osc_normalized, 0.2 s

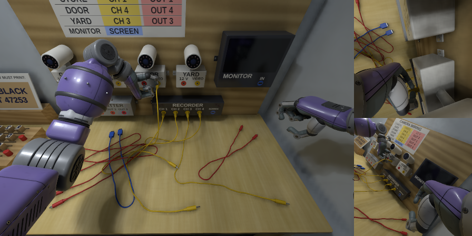R 482 -309 209, 36 17 -92, 82 40 40, 13, tips 17 27 107, 17 66 108, 6 44 74, -10 40 66. L 682 70 216, 41 -88 -25, 5 -26 97, 2, tips 16 -33 107, 18 -55 110, 7 -45 63, -10 -43 56. Base. Head 0 43. Camera 177 0 515, 74 0 -68, 0 -100 0

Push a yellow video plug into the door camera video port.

[0.000, 0.000, 0.000, 0.000, 0.000, 0.000, 0.72, 0.000, 0.000, 0.000, 0.000, 0.000, 0.000, 0.000, 0.000, 0.000, 0.000, 0.000, 0.000, -0.008, -0.001, -0.004, 0.000, 0.000, 0.000, 0.89, -0.001, 0.012, 0.000, -0.001, -0.009, 0.002, 0.000, 0.000, 0.000, 0.000, 0.000, 0.000, 0.000, 0.000, 0.000, 0.000, 0.000]
